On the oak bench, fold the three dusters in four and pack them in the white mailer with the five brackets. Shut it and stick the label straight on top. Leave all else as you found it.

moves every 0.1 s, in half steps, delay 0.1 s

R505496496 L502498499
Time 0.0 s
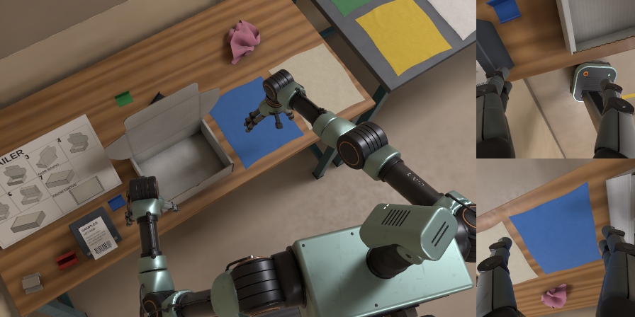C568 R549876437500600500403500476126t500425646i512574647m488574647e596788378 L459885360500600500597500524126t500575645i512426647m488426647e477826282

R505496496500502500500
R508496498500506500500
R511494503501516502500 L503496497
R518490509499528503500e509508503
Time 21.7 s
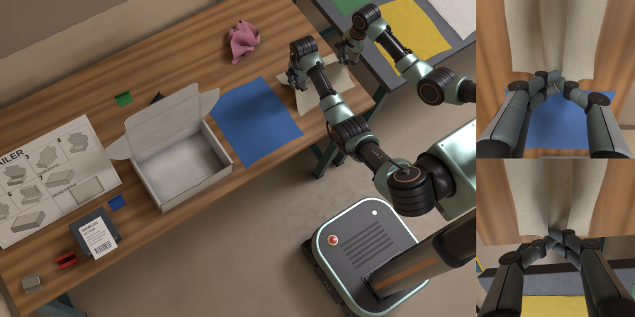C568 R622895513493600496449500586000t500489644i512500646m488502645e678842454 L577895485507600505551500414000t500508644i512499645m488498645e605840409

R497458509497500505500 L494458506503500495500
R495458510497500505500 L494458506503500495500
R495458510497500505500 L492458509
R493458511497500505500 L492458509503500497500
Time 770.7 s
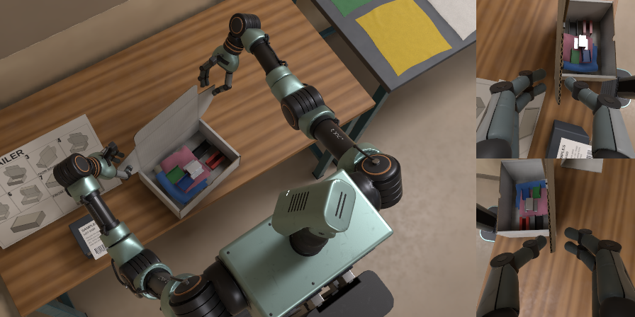C568 R500860457459582459429500570026t500478646i512521646m488521646e563804411 L438861393540582542572500430026t500522645i512478647m488479646e461833307

R498506492
hold
hold
hold
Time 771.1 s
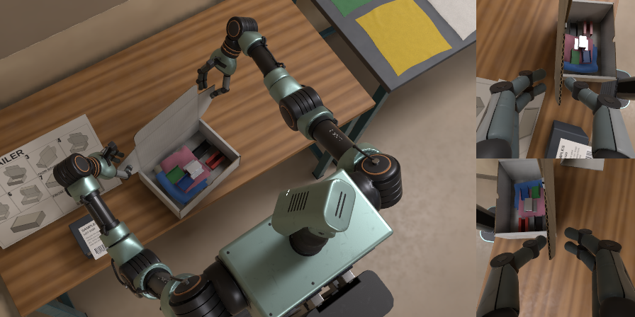C568 R500861456460582459429500570026t500478646i512521646m488521646e562804411 L438861393540582542572500431026t500522645i512478647m488479646e461833307

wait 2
R504496494 L499498498
hold
L501496497
hold
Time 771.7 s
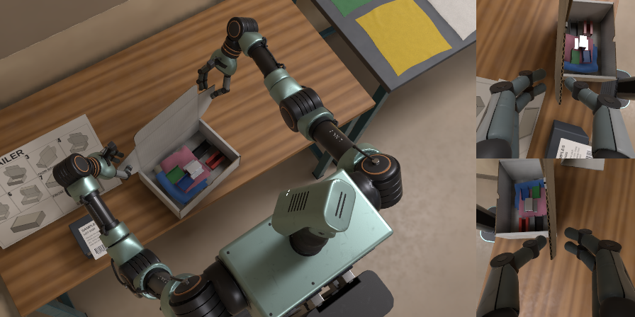C568 R500861456460582459429500570026t500478646i512521646m488521646e563805410 L438861393540582542572500431026t500522645i512478647m488479646e461833307

hold
Rt500503500i500497500m500497500 Lt500497500i500504500m500503500
Rt500505500i500496500m500496500 Lt500495500i500505500m500504500
Rt500505500i500496500m500496500 L501498497t500495500i500506500m500504500
Rt500505500i500496500m500496500 Lt500495500i500506500m500504500
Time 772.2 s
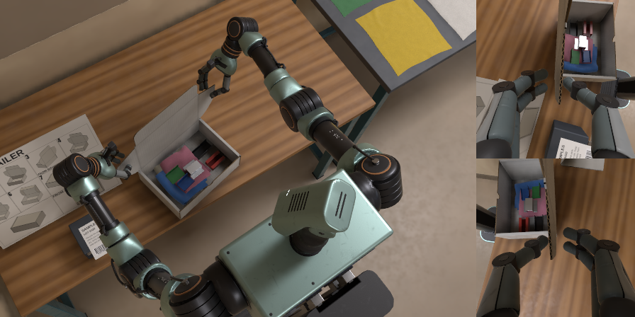C568 R500861456460582459429500570020t500481646i512518646m488518646e563805410 L438861393540582542572500431020t500519645i512482647m488481646e461833307

Rt500505500i500496500m500496500 Lt500495500i500506500m500504500
Rt500505500i500496500m500496500 Lt500495500i500506500m500504500
R503498495t500505500i500496500m500496500 Lt500495500i500506500m500504500
Rt500505500i500496500m500496500 Lt500495500i500506500m500504500
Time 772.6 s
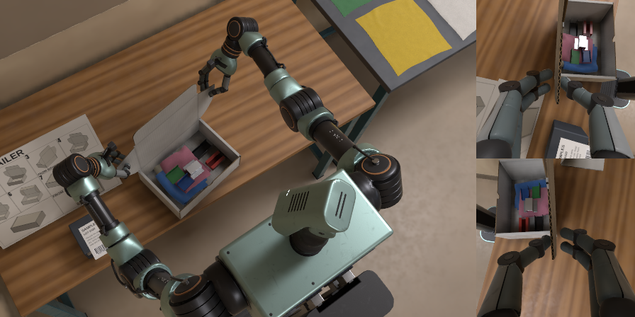C568 R500861456460582459429500570010t500487646i512514646m488514646e563805410 L438861393540582542572500431009t500513645i512489647m488486646e461833307

Rt500505500i500496500m500496500 Lt500495500i500506499m500504500
Rt500505500i500496500m500495500 Lt500495500m500504500
Rt500500499i500495500m500495500 Lt500501500i500501499m500505500
Rt500499500i500495500m500500501 Lt500501499
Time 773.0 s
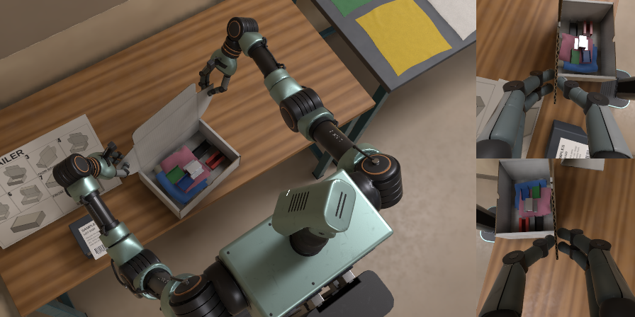C568 R500861456460582459429500570001t500491646i512509647m488509647e563805410 L438861393540582542572500431001t500509646i512492647m488491647e461833307

Rt500505498i500498499m500497499 Lm500505500
Rt500517492i500492495m500490495 Lt500493498i500504499m500502499
Rt500526486i500485492m500483491 Lt500483492i500511495m500509495
Rt500527483i500481490m500480489 Lt500474486i500519491m500516491
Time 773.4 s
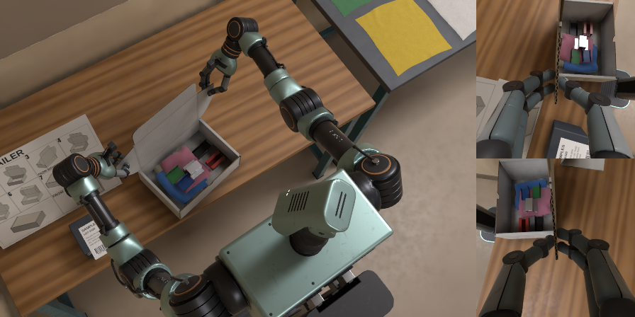C568 R500861456460582459429500570000t500493645i512508646m488508646e563805410 L437861393540582542572500431000t500508645i512492647m488492646e461833307

Rt500525484 Lt500474484i500522488m500519489
Lt500475485m500519490
hold
Rt500524485
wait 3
L500498500
R505496496 L499498503500502500500
R507494496500504500500 L495496504500504500500
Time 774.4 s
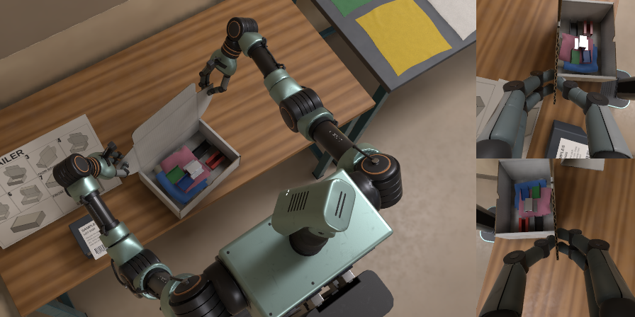C568 R500861456460582459429500570000t500494645i512508646m488508646e563805410 L437861393540582542572500431000t500507645i512493646m488493646e461833307

R507494496 L494496506498506501500
R507496496500504500500 L494496506498506501500
R507494496500504500500 L494496506500506500500
R508496493500504500500 L494498506500506500500
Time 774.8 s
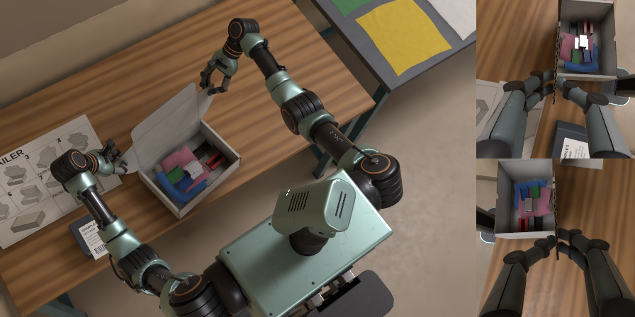C568 R500861456459582460431500572000t500494645i512508646m488508646e564808409 L436861395541582539569500428000t500507645i512493646m488493646e460831310

R506496494500506500500 L494498506500506500500
R507496496 L494496506500506500500
R507496496500504500500 L494496506500504500500
R507496496500504500500 L492496507501504502500
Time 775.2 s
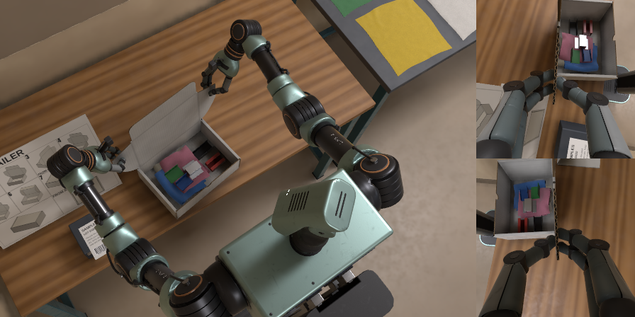C568 R501861456457582462433500575000t500494645i512508646m488508646e566811408 L435861397544582537566499425000t500507645i512493646m488493646e458829313

R507496496500506500500 L492498507501504502500
L494496506500506500500
R506496494501504502500 L494496506
R505494496501506502500 L494496506500504500500
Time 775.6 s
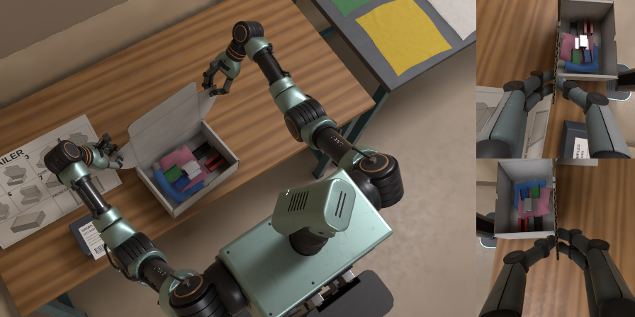C568 R502861455456582463436500577000t500494645i512508646m488508646e567814406 L433861399545582536563499422000t500507645i512493646m488493646e457825317

R507496496500506500500 L494496508501504502500
R505494496500504500500 L494496508501506502500
R506496494500504500500 L494498508500506500500
R506496494500506500500 L492498507500504500500
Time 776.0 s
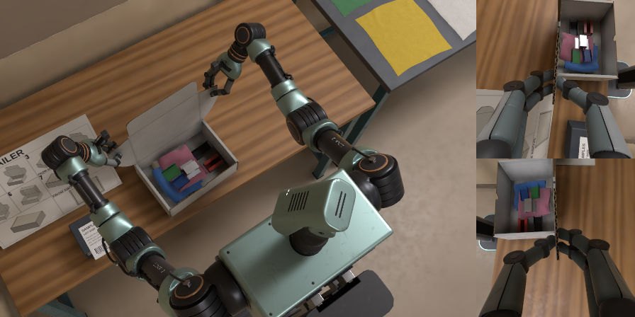C568 R503861455455582465439500579000t500494645i512508646m488508646e569816406 L432861401546582534561500420000t500507645i512493646m488493646e456823319

R506498494500506500500 L494496506500504500500t500476486i500522488
R505496496500504500500 L494496506501504502500
R505496496500504500500 L494496508501504502500
R505496496500506500500 L494498508500504500500
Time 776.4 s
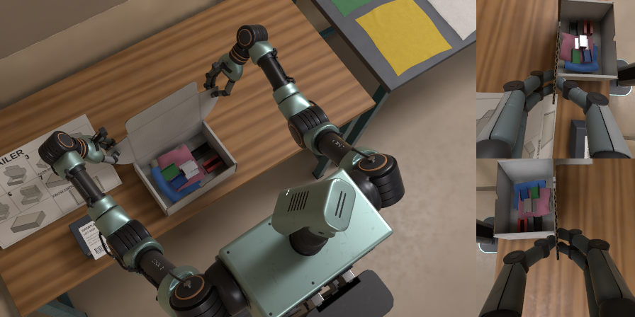C568 R503861454453582466442500581000t500494645i512508646m488508646e570818404 L431861403547582533558499418000t500507645i512493646m488493646e454820322

R506496494500506500500 L494496508500506500500
Ri500480490 L495496504
R505496496500502500500 L497496503501502502500
R503496497
